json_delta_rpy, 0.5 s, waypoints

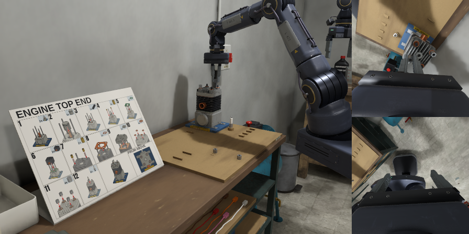R 341 -125 1209, 0 0 -100, 0 -100 0, 110. L 529 382 1096, -1 0 -100, 50 87 0, 13. Base. Camera -724 959 1298, 92 -28 -27, -29 -96 0

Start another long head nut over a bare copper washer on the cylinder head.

{"right": {"position": {"x": -0.4, "y": 0.0, "z": 0.1}}, "left": {"position": {"x": 15.6, "y": -19.6, "z": -5.5}, "rotation": {"roll": -0.1, "pitch": -0.3, "yaw": 6.2}, "grip": 0.00}}
